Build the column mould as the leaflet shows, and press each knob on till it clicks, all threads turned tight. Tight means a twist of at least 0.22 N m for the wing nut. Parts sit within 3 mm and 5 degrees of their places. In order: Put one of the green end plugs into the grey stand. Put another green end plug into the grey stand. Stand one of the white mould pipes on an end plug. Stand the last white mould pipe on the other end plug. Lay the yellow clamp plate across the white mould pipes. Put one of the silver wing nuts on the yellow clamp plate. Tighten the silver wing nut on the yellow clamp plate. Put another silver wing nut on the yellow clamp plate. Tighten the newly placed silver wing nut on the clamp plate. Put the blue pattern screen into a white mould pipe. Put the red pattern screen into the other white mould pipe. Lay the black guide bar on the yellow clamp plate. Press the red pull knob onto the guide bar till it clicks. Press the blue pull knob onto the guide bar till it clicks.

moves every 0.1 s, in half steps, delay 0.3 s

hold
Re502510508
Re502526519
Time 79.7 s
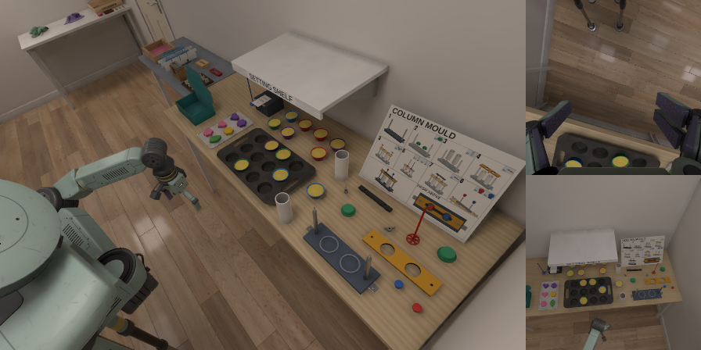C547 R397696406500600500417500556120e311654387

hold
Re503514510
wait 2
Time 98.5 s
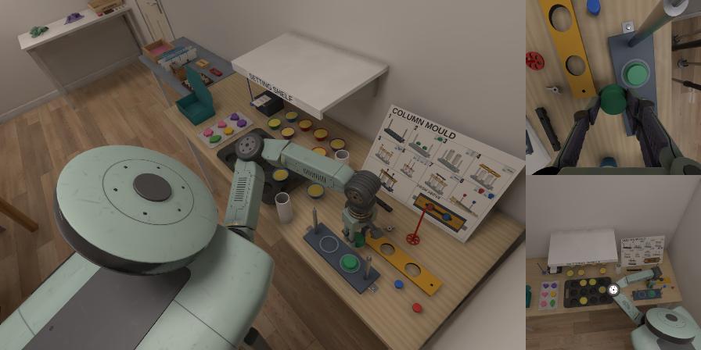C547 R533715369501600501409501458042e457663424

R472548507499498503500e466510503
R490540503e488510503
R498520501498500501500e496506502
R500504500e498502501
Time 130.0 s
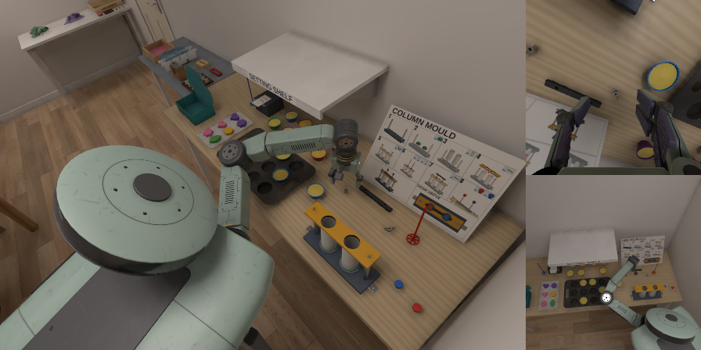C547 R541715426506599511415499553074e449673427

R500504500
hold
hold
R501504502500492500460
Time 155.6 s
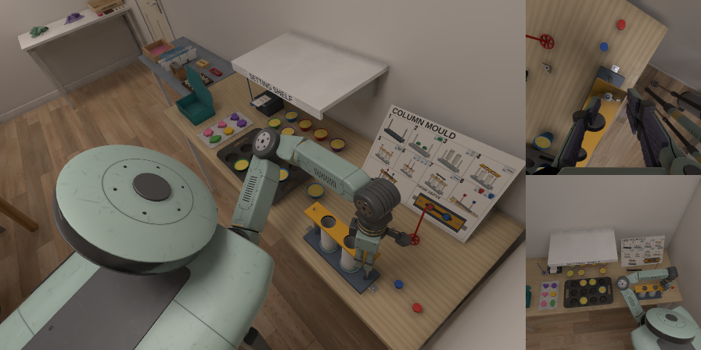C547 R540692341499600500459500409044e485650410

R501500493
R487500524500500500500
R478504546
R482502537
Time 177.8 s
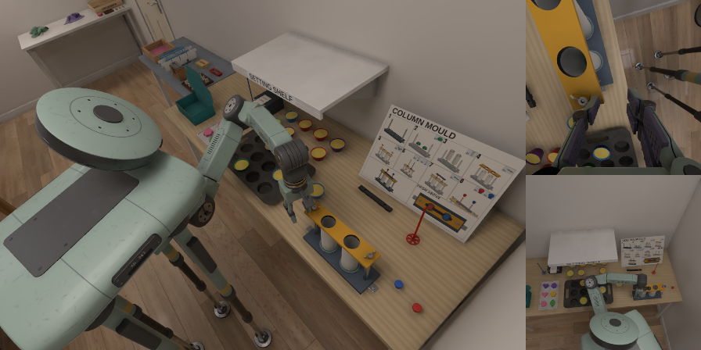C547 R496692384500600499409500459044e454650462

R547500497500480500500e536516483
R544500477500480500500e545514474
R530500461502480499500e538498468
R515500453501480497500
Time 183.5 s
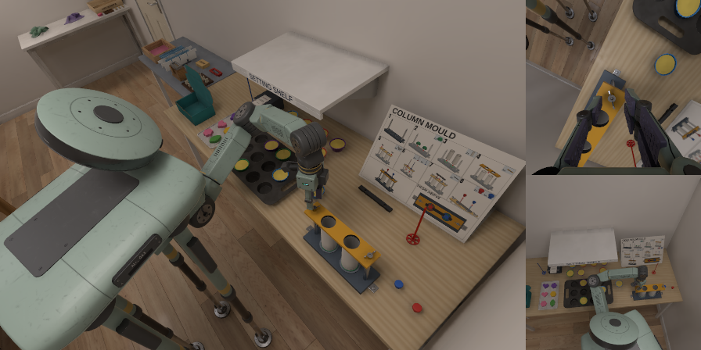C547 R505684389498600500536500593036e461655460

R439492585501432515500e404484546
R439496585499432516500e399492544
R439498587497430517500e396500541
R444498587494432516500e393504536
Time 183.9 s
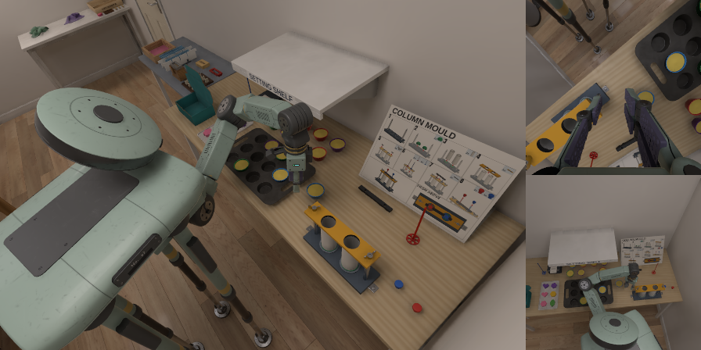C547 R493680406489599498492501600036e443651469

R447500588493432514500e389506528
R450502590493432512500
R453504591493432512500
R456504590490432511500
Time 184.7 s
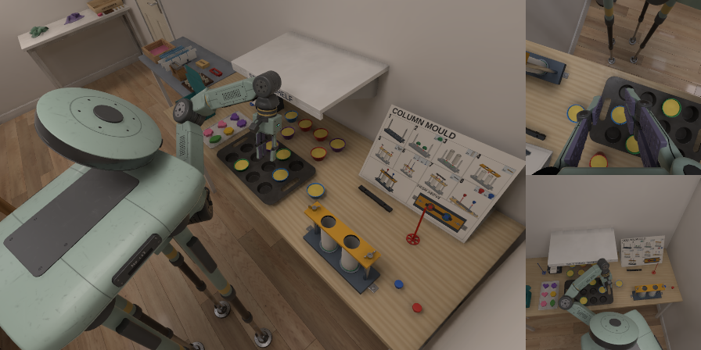C547 R471680442486595471412501548036e399656479

R469506597487432502500e424516485
R471506601487432502500e430514483
R472504600487434500500e438514481
R473504602488432497500e442514481
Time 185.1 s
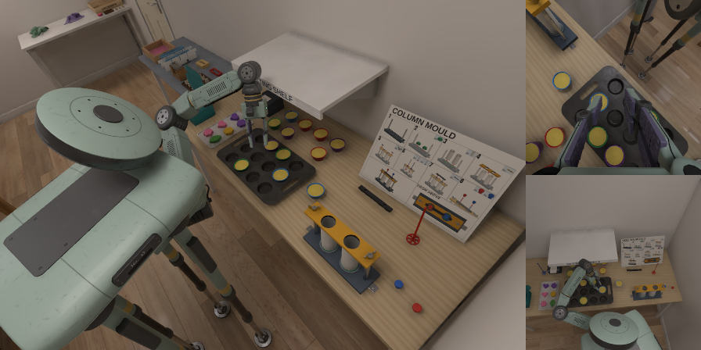C547 R464681462500591458400500500036e381659476

R473504602488432494500e444516480
R472504604488432493500e448512479
R474506603489434492500
R474504608491432491500
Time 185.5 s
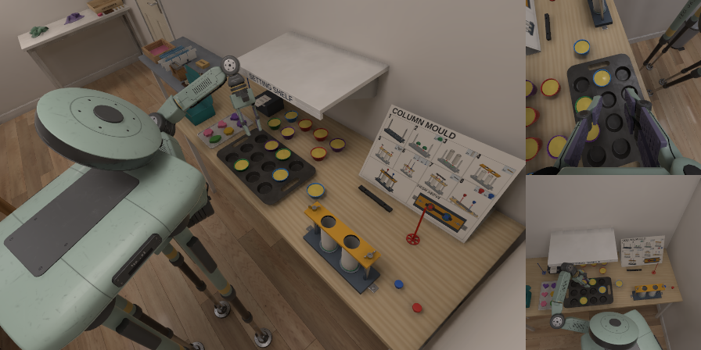C547 R458682483524586455412500453036e369663472

R473502610493430490500
R474502612495432489500
R476502611497434488500
R474502617496434487500
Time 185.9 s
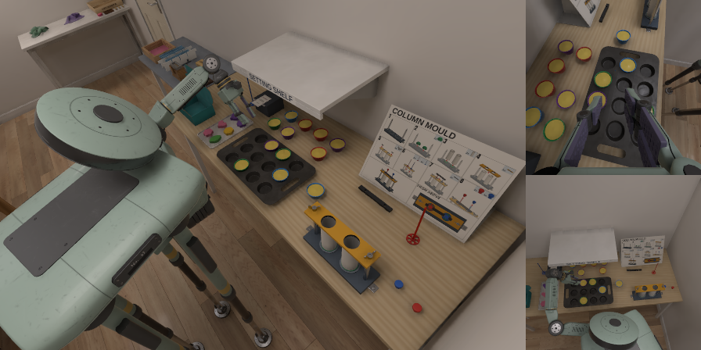C547 R452683505549580467444499417036e360665468

R476502616498434486500e477502484
R476502616500436487500e481498484
R477500615503438488500e488494488
R476500616503438488500
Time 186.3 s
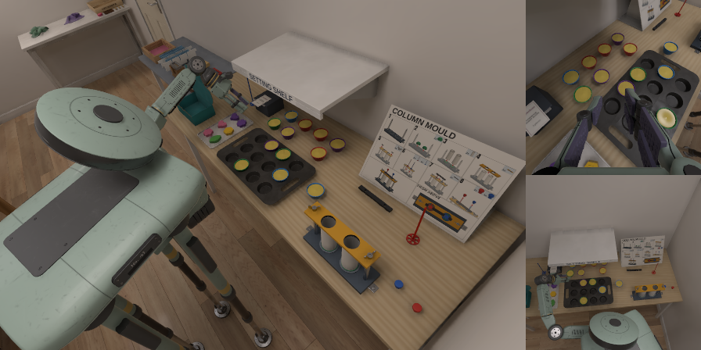C547 R446684529566574491488499401036e355667465

R477500615505440487500
R480502616506440488500
R482502615508440489500
R485502616509442491500
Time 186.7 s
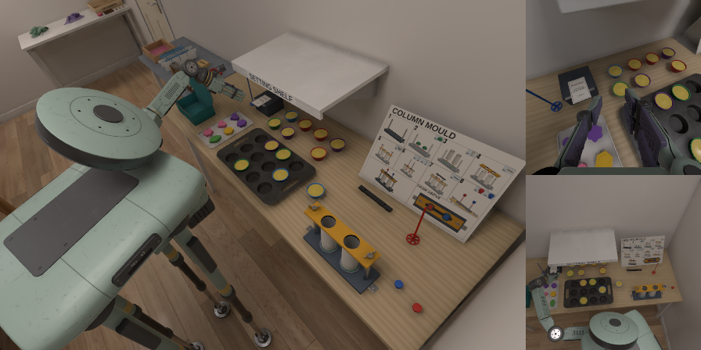C547 R440684553570568522531499405036e354666464

R484506614509444491500
R491510615509446491500
R496514608510454493500
R508518582507470497500
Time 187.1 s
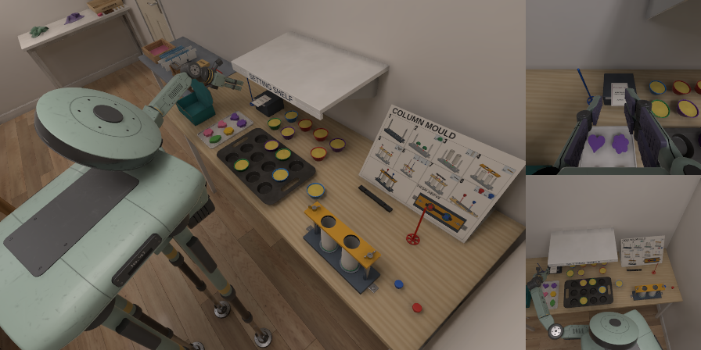C547 R435685576559562552566499425036e358663466

R515520555504484500500
R516514528
R511504508503498501500
hold
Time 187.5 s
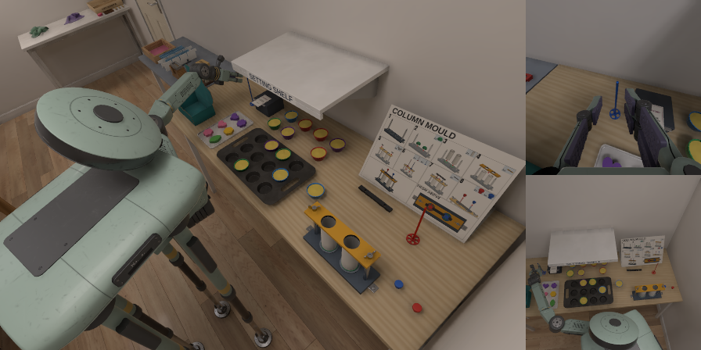C547 R435688594547558566582499443036e368663472

hold
hold
hold
R503500501
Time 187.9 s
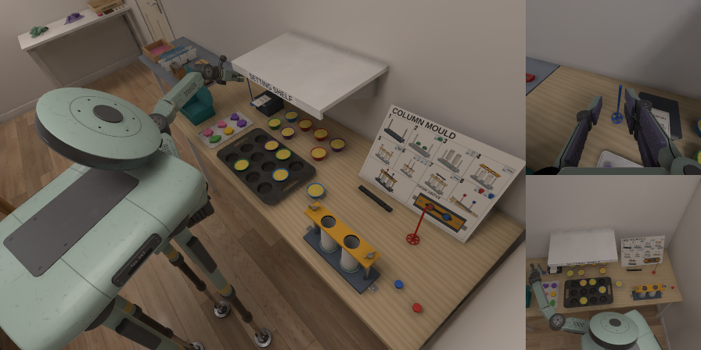C547 R436689595546557568582500443036e369663472

R504500500
hold
hold
hold
R506498490
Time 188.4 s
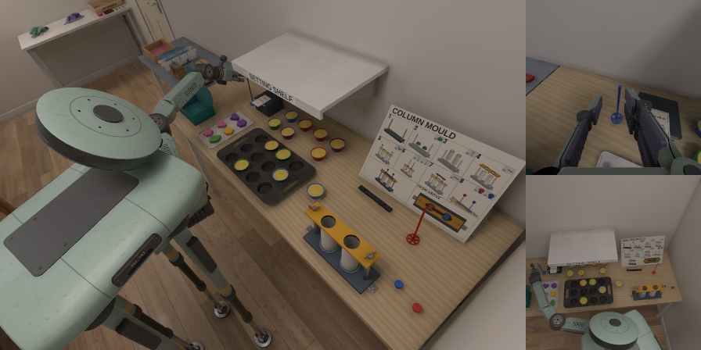C547 R436689595546557568582500443036e370663473

R513502485
R524520508
R534540539
R538550553
R532540544
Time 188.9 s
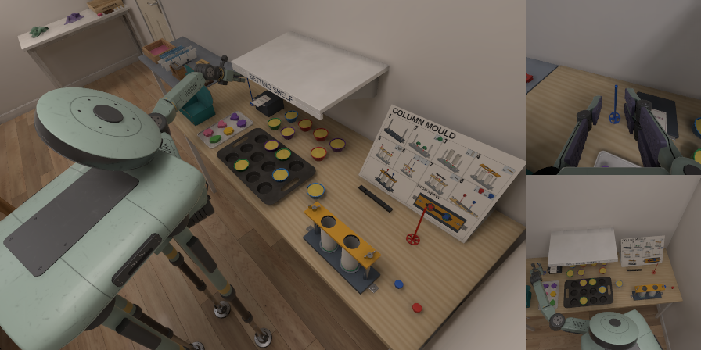C547 R438689594546557568582500443036e370662473

R517520525
R507506510
hold
hold
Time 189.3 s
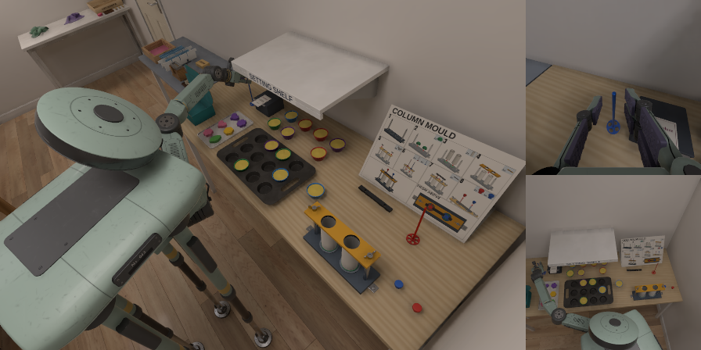C547 R445698603547558567582500443036e381670479

hold
hold
R498498501
R496498502
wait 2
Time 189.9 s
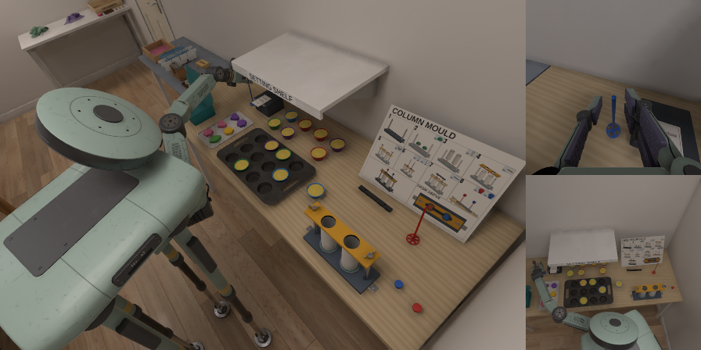C547 R445698603546557568582500443036e381670479

hold
R500500500500500500464
hold
hold
hold
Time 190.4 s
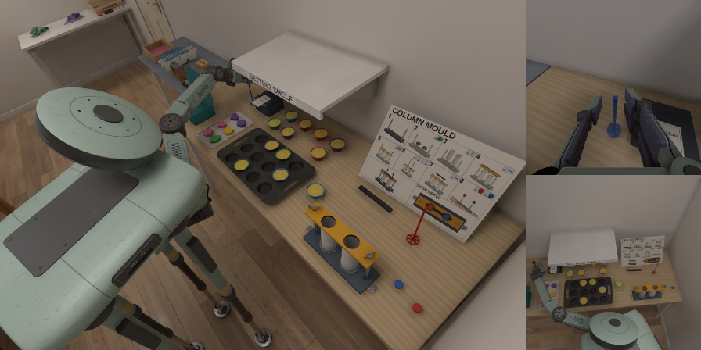C547 R445698604546557568582500443036e381670479

hold
hold
hold
hold
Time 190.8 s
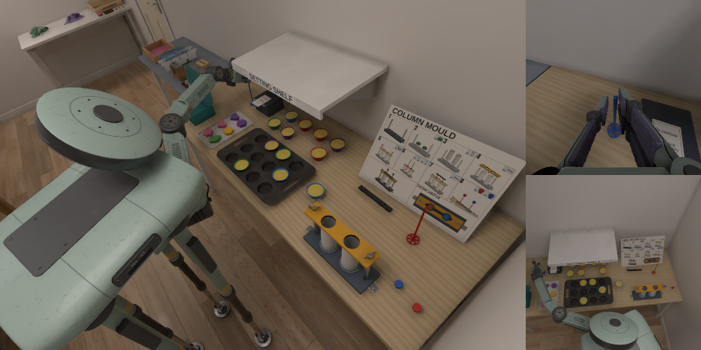C547 R445698604546557568582500443007e381670479

hold
hold
R500488500
R499464498
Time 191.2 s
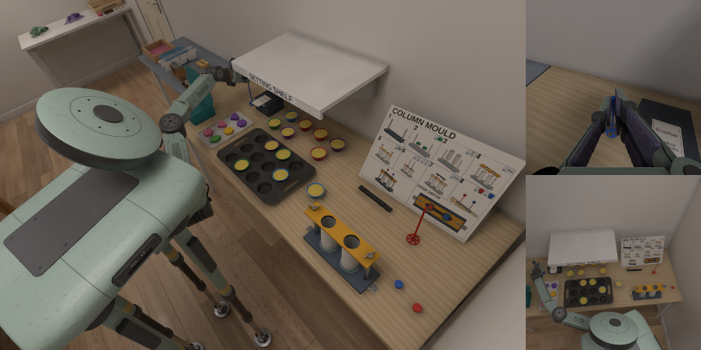C547 R445698604546557568582500443005e381670479

R489448490501500502500
R467450478502500504500
R446458457503502505500
R435470429505506506500
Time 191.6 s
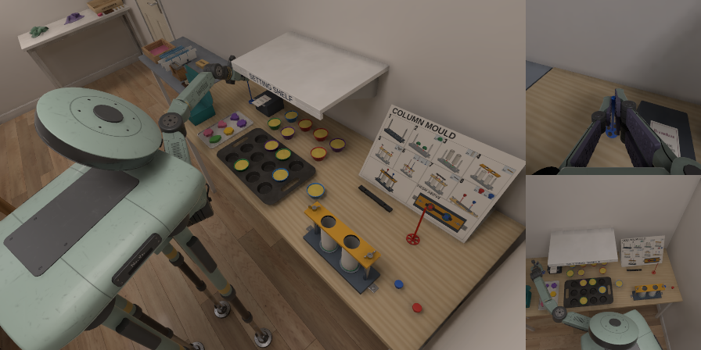C547 R444692603546557568582501443004e381667479

R445480404504510505500
R467484389502512504500e400480430
R491484384499514503500e413502439
R510482382499518503500e428502441
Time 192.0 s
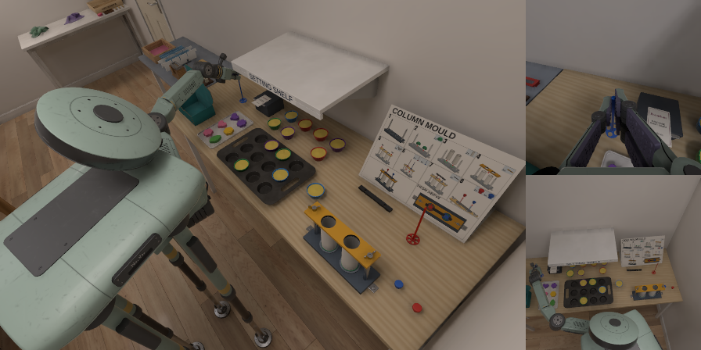C547 R433685589546557569581506441004e363659467

R524480382499518498500e441508451
R535480383497518499500e452514459
R540478388497518499500
R543476391496520497500
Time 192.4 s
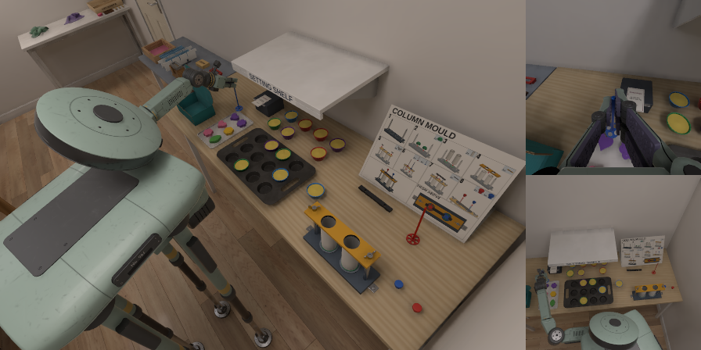C547 R434681566552557564574507433004e348658455

R548476388496520497500
R551476389496520497500
R552476391496518497500
R554476390496518497500e488516493
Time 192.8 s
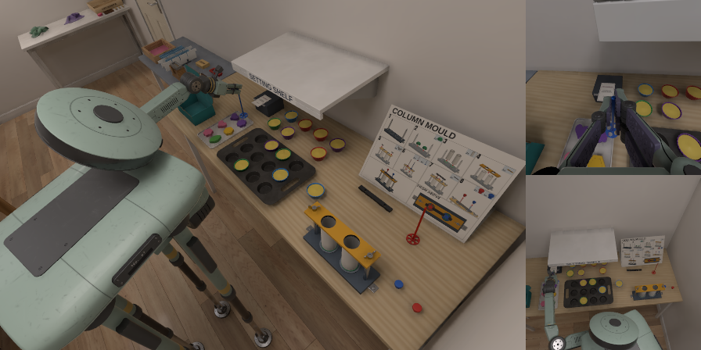C547 R443677543560557556566505425004e342658447

R555476392496518497500e492520502
R556474394496518497500
R555472392496518497500
R555472392497518499500
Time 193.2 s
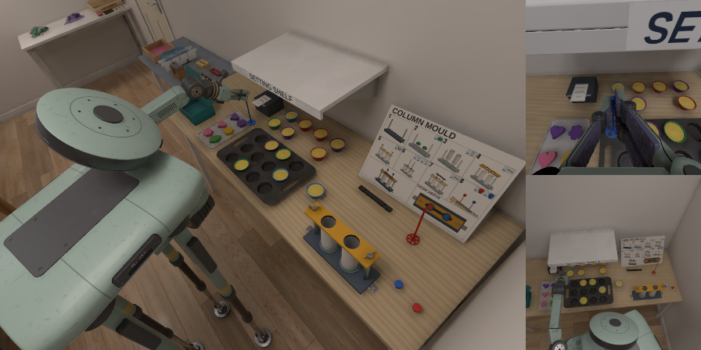C547 R453672521567557548556503417004e339658444

R554474394497518499500
R554472394496518497500e511498515
R553470393496518497500e517506527
R549470394497516499500e520494524
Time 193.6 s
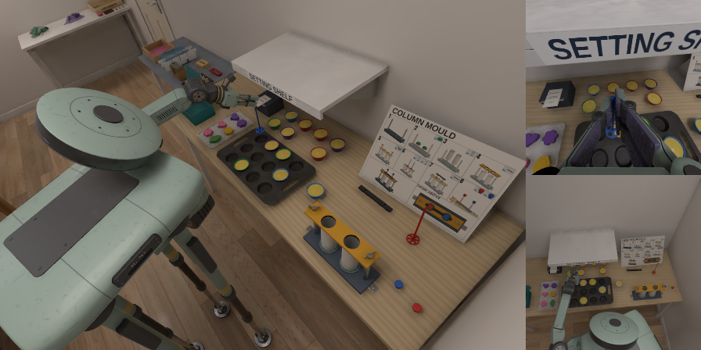C547 R465667499572557538546501411004e340655442

R549470390497516499500e526480517
R548468391499516498500e531488527
R547468393500516500500e537490536
R544470393500514500500e548490544
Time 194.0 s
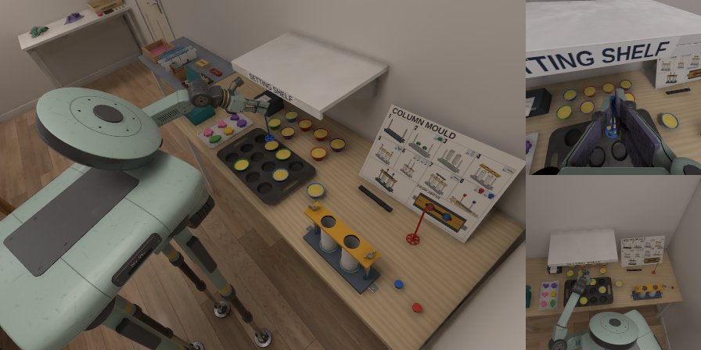C547 R475661477576557529536499407004e343653446

R543472391500514500500e556490548
R541472392500514500500e572494559
R545472390500514500500e585486557
R546476392500512500500e594480553
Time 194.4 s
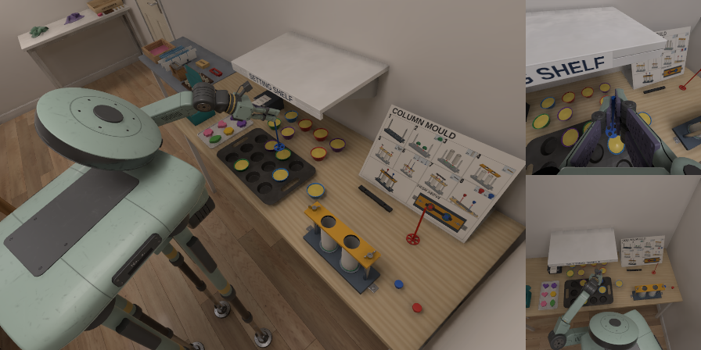C547 R485654455579557522527500404004e352650454

R544480393500512500500e606480551
R544482388500514500500e625482549
R546486392500514500500e634482540
R547488389500514500500e646482528
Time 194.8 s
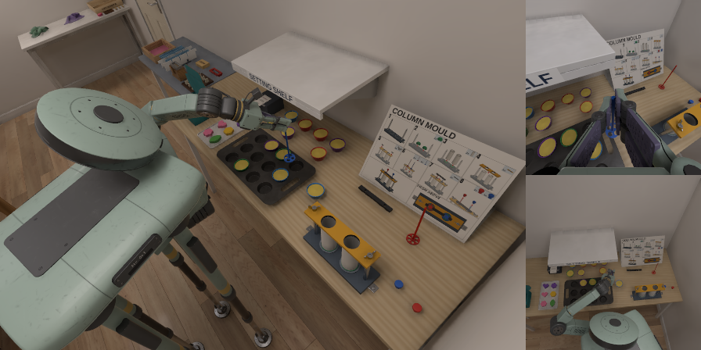C547 R494649432580558515518500402004e372646465

R549490390502514499500e651484514
R550492387500514500500e658488502
R549494390499514498500e656492488
R549498390499514498500e656500474
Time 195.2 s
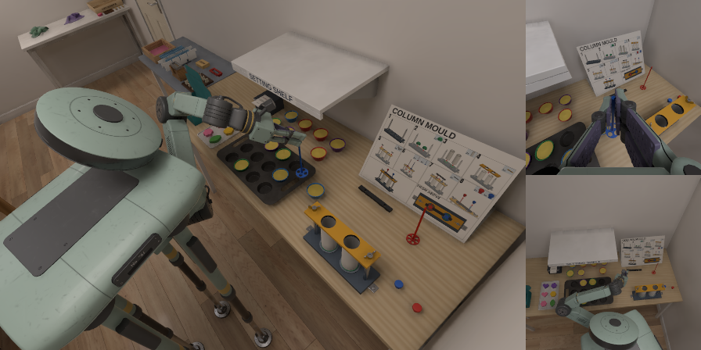C547 R504647410581558507509501400004e401642472

R550500392499516498500e655508462
R552502391500516500500e653516449
R550506392500514500500e648524438
R550512392499514498500e642538430
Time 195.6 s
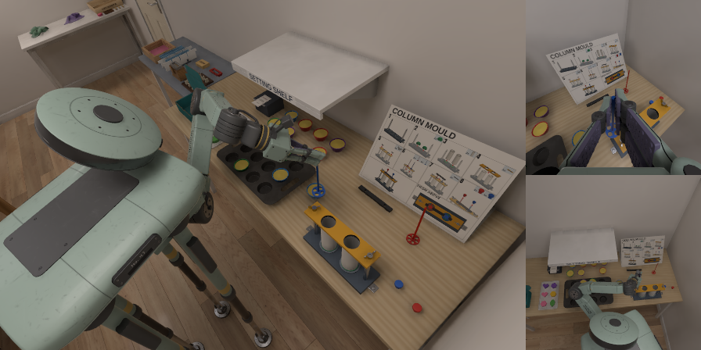C547 R515646387582558499498500400004e434642467

R547518395499514498500e627546428
R544526406499514498500e597538434
R533534429499510498500e572542450
R518538463499506498500e546542476
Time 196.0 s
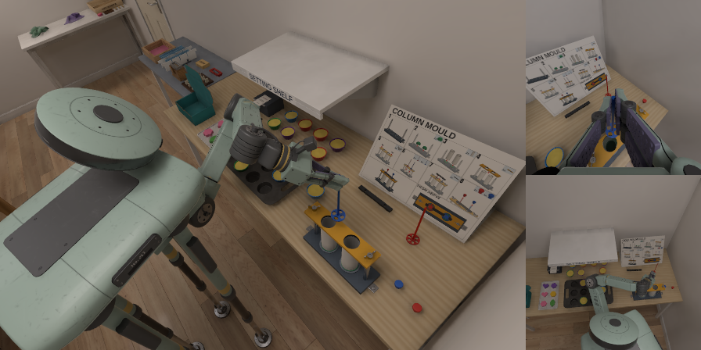C547 R526648365581558491489500401004e463648453

R505534487e522532494
hold
hold
hold
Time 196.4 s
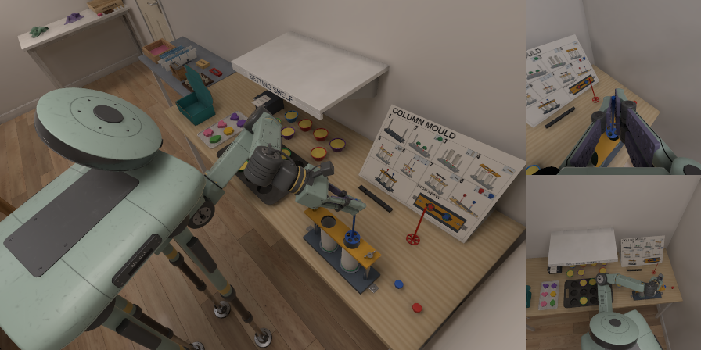C547 R531655356581557487484500401004e474656447

R501500502
hold
hold
hold
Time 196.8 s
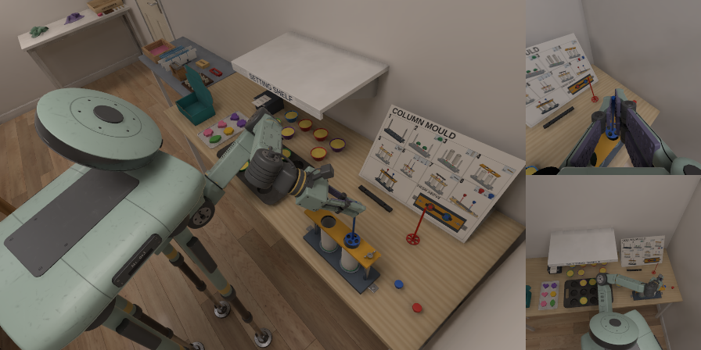C547 R531656355581557487484500401004e474656447

hold
R499506498
R496508495
R496508495
R497506499
R500510500
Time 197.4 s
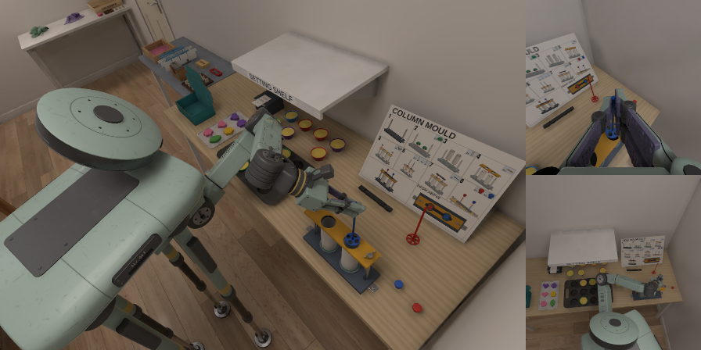C547 R530657355581557487484500401004e474656447

R500514500
R500518500
R500516500
R500510500
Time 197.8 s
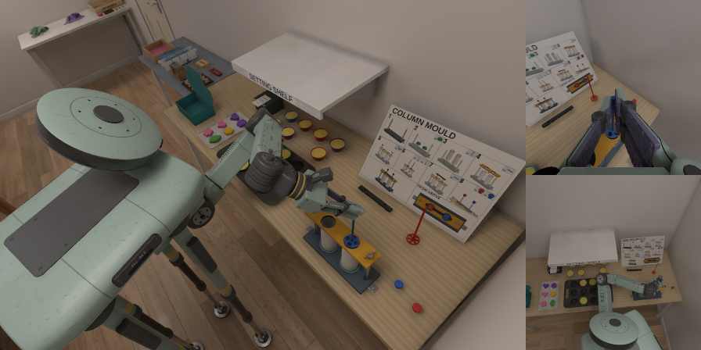C547 R530659355581557487484500401004e474657447

R500504500
hold
hold
R500534500
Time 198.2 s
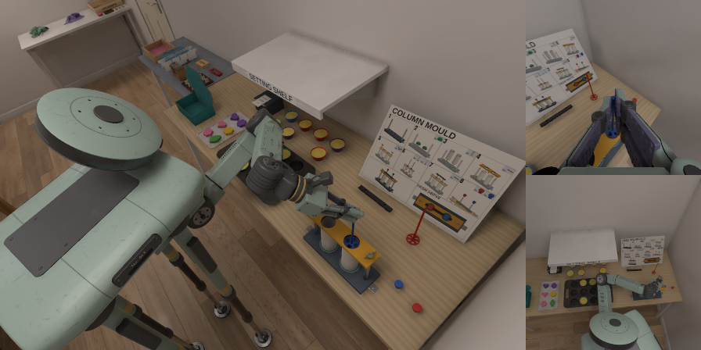C547 R530661355581557487484500401004e474658447

R502568499
R502590499
R500588500
R498586501e508544512
R497580499
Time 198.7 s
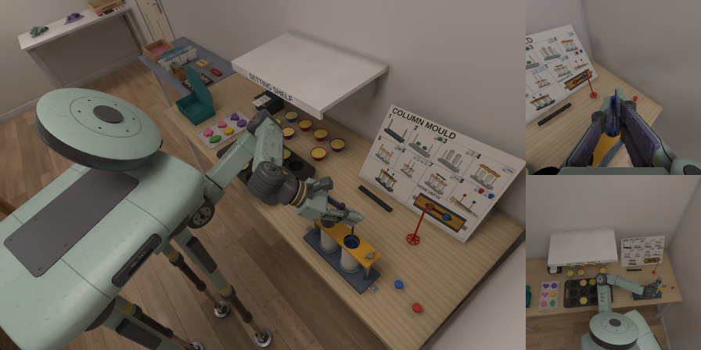C547 R530670355581557487484500401004e475662450

R499558498
R500530500
hold
hold
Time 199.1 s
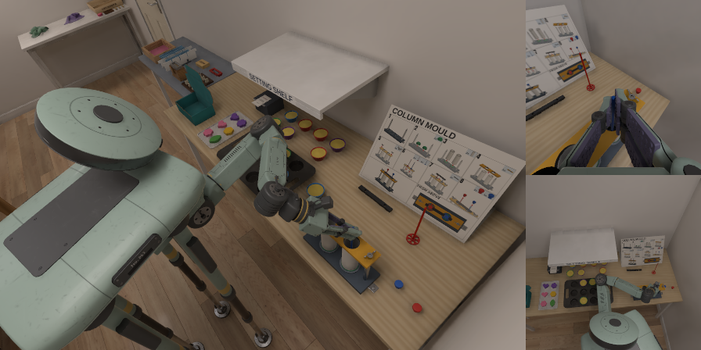C547 R530687355581557487484500401004e476670452

hold
R500500500501500502530
hold
hold
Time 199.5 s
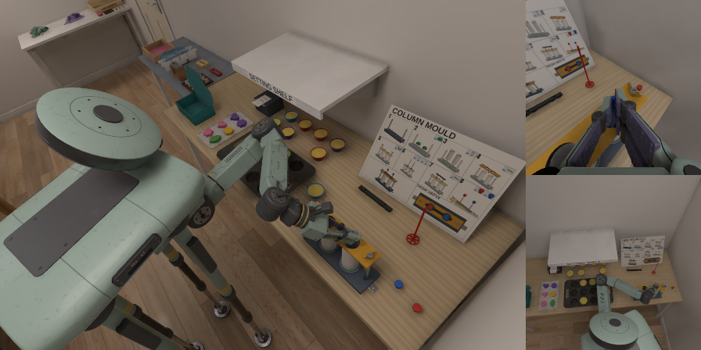C547 R530689355581557487484500401004e476671452

hold
hold
hold
hold
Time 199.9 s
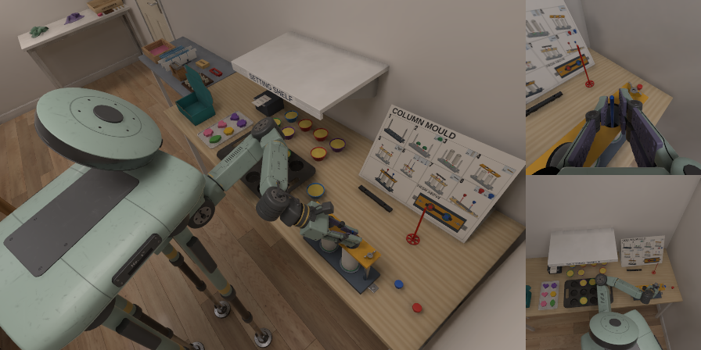C547 R530689355581558487484500401026e476671452

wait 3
R487492502
R465476506
R450464515
R448460525
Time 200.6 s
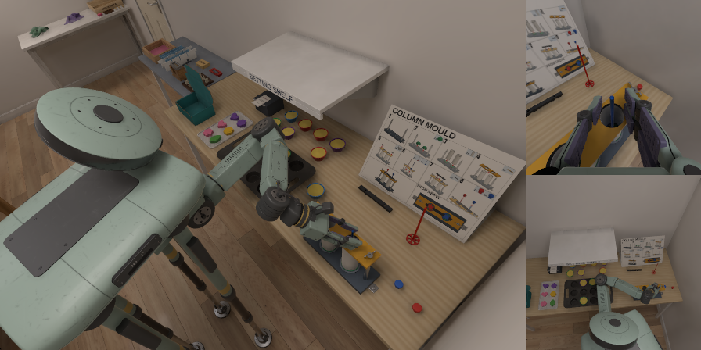C547 R530689355581558487484500401036e476670452

R463470547500502504500
R487484570502502508500
R509496598503502510500
R523504609503504510500e432564575
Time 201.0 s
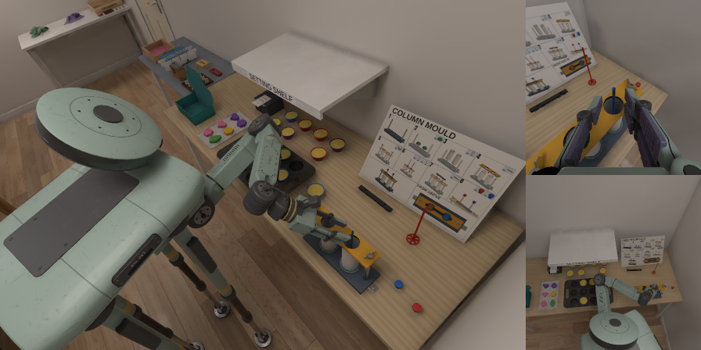C547 R520682358581557487484500401036e471667456

R528508615501504511500e428570568
R529510612501504511500e431564555
R532510613503502512500e437550544
R534510612503504512500e443546534
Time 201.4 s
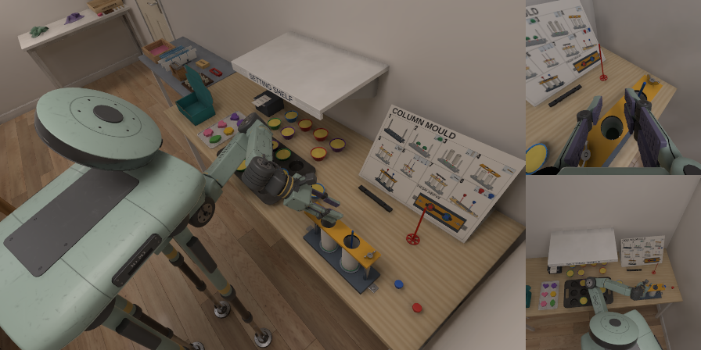C547 R522681378576563485481500402036e457679471

R531510598503502510500
R525510579503502507500
R514506549
R507502523
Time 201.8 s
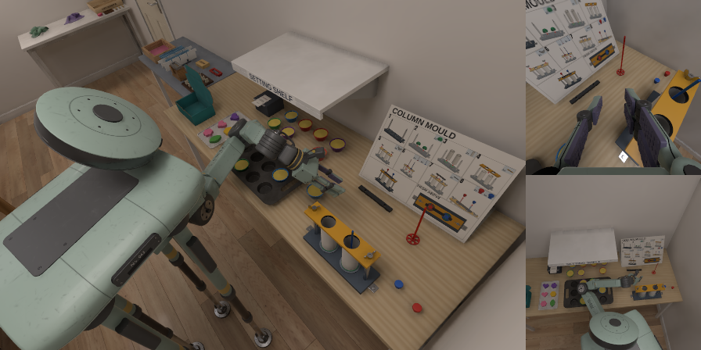C547 R528684402570569484478499402036e445689478

R503500505
hold
hold
hold
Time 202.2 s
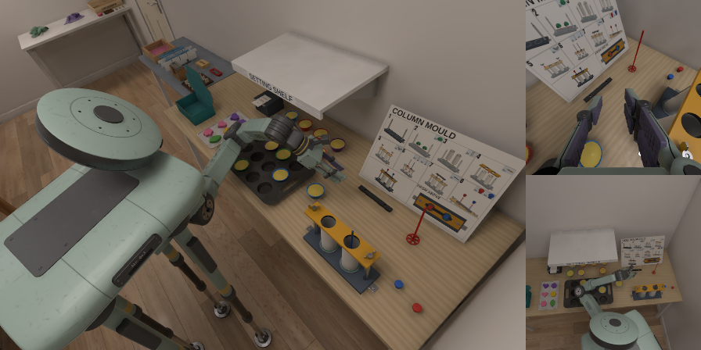C547 R531685411568571484477500403036e442691480

R499500498
hold
R499500498
hold
hold
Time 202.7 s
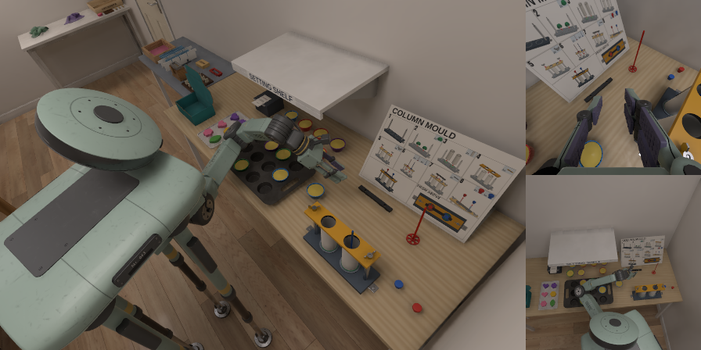C547 R531685410569571485478500403036e442691479

hold
B499498500
B498495500
B496489500
B494483500
B491476500
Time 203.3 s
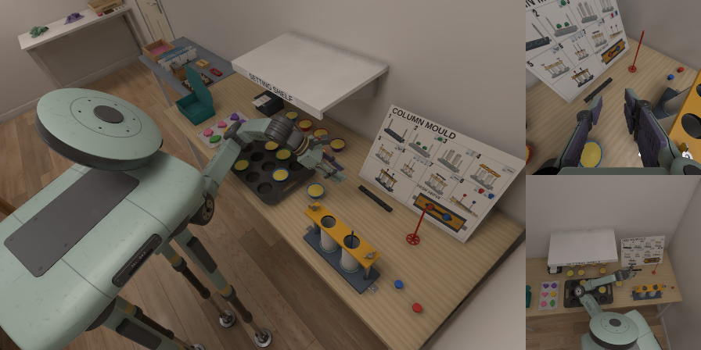C547 R531684410569571484478500403036e443691479

B489471500
B487468500
B486464500
B485460500
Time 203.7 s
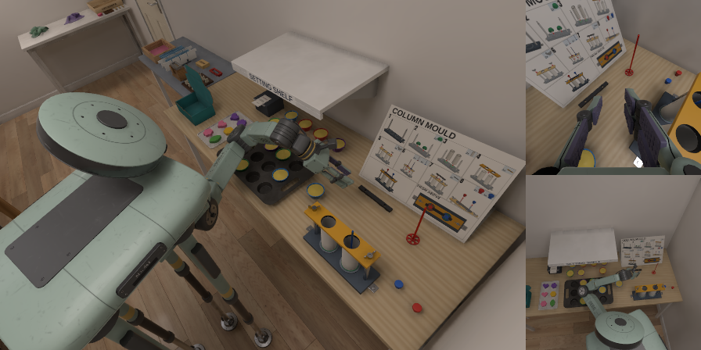C547 R537684402569571484478500403036e449691471

B484458500
B483456500
B483456500
B483456500
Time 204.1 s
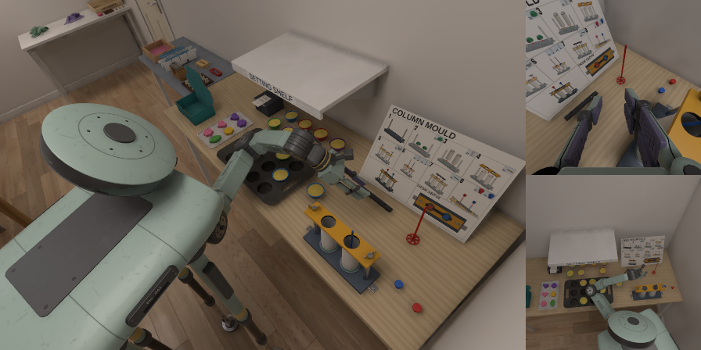C547 R547685388569571484478500403036e458691457

B484458500
B485460500
B485462500
B487466500
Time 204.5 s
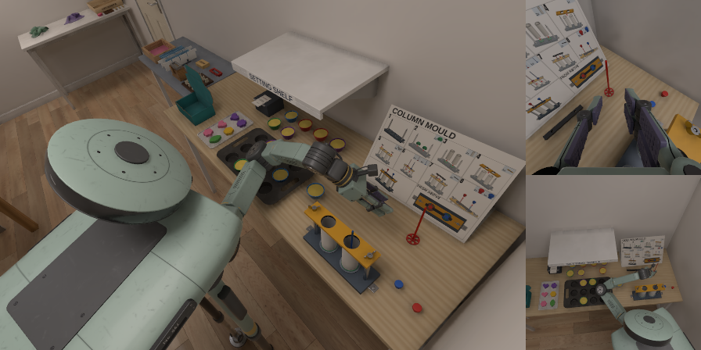C547 R558685372569571485478500403036e470691441

B488469500
B490475500
B492480500
B495486500
